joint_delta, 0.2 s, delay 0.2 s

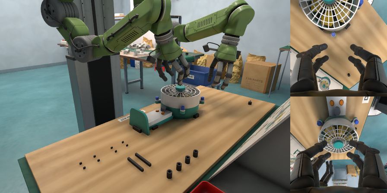R joints -23 -7 37 92 148 141 -20, 427 52 164, 1 40 -92, -100 2 0, 55, tips 19 -36 147, 18 35 147, -18 30 147, -18 -30 147. L joints 4 5 46 57 120 157 62, 517 202 131, -13 -13 -98, -66 75 -1, 57, tips 18 37 147, 18 -36 146, -18 -36 146, -18 36 147. Torso joints 778. Base. Camera 853 -475 351, -70 61 -37, 67 75 -2

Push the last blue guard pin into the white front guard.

R644373654485357659267506t499498500i500504500m500508500r500492500 L539430624513441485350503t500501500i500498500m500498500r500502500 B500500500
